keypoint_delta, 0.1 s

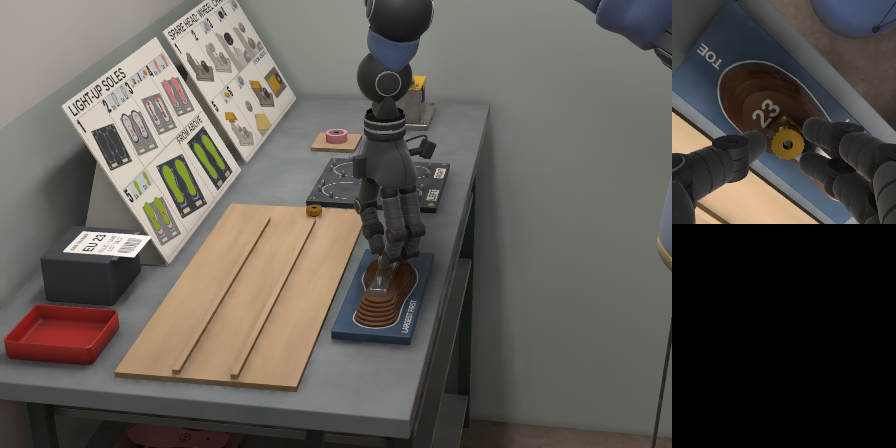R 56 711 1506, 0 100 0, 47 0 -88, 28, tips 0 -26 176, 15 24 178, -15 24 178. Camera 789, -1 41 91, 100 3 0

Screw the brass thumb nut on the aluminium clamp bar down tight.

R499500498488499485512500517t500500500i500500500m500500500
